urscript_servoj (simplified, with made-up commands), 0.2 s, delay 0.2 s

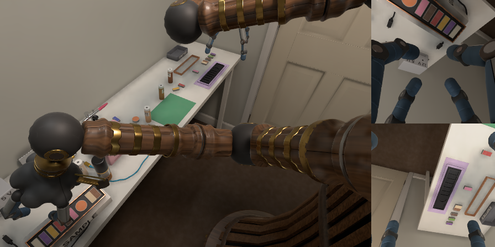R joints -13 72 91 119 109 98 113, 448 -597 1064, 3 0 -100, 78 -62 2, 195, tips 0 -110 179, 109 0 179, 0 109 179, -109 0 179. L joints -62 41 83 116 -36 -88 -60, 695 269 1002, 43 16 -89, -86 39 -34, 63, tips 0 41 179, 41 0 179, 0 -41 179, -42 0 178. Torso joints 470. Base. Camera 291 382 1548, 23 -66 -72, -93 -36 3
right: servoj([-0.2198, 1.2505, 1.5917, 2.0713, 1.8984, 1.7168, 1.9801])
right: rq_move(0)
right: set_thumb([0.000, -0.110, 0.179])
right: set_index([0.109, 0.000, 0.179])
right: set_middle([0.000, 0.109, 0.179])
right: set_ring([-0.109, 0.000, 0.179])
left: servoj([-1.0853, 0.7214, 1.4464, 2.0251, -0.6322, -1.5392, -1.0475])
left: rq_move(173)
left: set_thumb([0.000, 0.041, 0.179])
left: set_index([0.041, 0.000, 0.179])
left: set_middle([0.000, -0.041, 0.179])
left: set_ring([-0.042, 0.000, 0.178])
set_torso([0.470])
set_base([0.000, 0.000, 0.0000])

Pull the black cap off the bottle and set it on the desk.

right: servoj([-0.2214, 1.2507, 1.5916, 2.0731, 1.8987, 1.7167, 1.9801])
left: servoj([-1.0841, 0.7214, 1.4463, 2.0246, -0.6321, -1.5394, -1.0480])
left: rq_move(172)
left: set_index([0.042, 0.000, 0.179])
left: set_middle([0.000, -0.042, 0.179])
left: set_ring([-0.042, 0.000, 0.179])
set_base([0.008, -0.091, 0.1140])
